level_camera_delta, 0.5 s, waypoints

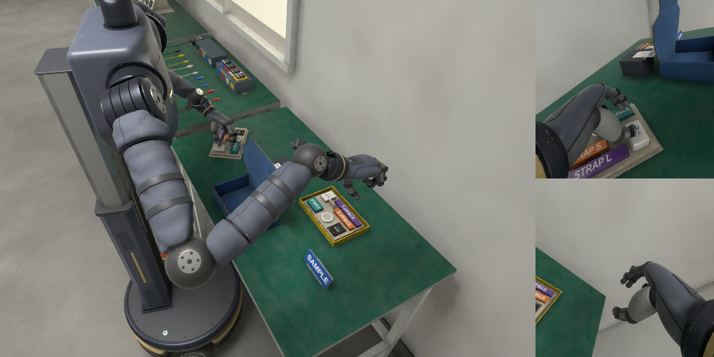R 252 620 613, 42 91 0, 81 -38 45, 48, tips 15 15 125, 23 78 125, 6 78 126, -10 40 66, -21 39 60. L -171 899 1149, 13 90 -43, -95 24 22, 38, tips 17 -21 124, 24 -74 126, 7 -74 126, -10 -40 66, -22 -39 60. Base. Camera 1753, 0 69 72, 100 -1 0

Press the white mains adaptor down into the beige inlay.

R500500500500500500501t500499499i500500500m500500500r500500500l500500500 L499504498500500500503t496503501i500500500m500500500r500500500l500500500 B500500500
